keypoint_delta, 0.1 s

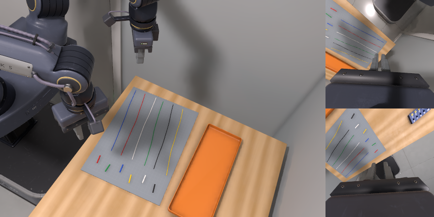R -120 638 370, 0 100 0, -80 0 -59, 22. L 1 625 624, 0 100 0, -14 0 99, 8. Camera 818, 9 81 58, 99 -11 0

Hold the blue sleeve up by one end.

R514523495503499495497499505 L507523491493499504505499498
